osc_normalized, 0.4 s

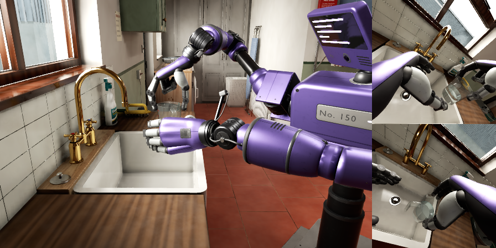R 491 -695 1068, 1 2 -100, 61 -79 -1, 109, tips 26 14 218, 42 149 219, 11 149 219, -18 75 98, -39 73 89. L 613 -545 1027, -54 -79 -29, -82 57 0, 150, tips 26 7 218, 37 -169 220, 7 -170 219, -22 -171 213, -48 -171 185. Camera 1335 261 1383, -67 -67 -31, -71 71 0

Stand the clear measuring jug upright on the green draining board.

[-0.349, -0.374, 0.000, 0.000, 0.000, 0.000, -0.13, 0.000, 0.000, 0.000, 0.000, 0.000, 0.000, 0.000, 0.000, 0.000, 0.000, 0.000, 0.000, 0.000, 0.000, 0.000, 0.086, 0.123, 0.012, -0.003, 0.000, 0.010, -0.79, 0.000, 0.000, 0.000, 0.000, 0.000, 0.000, 0.000, 0.000, 0.000, 0.000, 0.000, 0.000, 0.000, 0.000, 0.000]
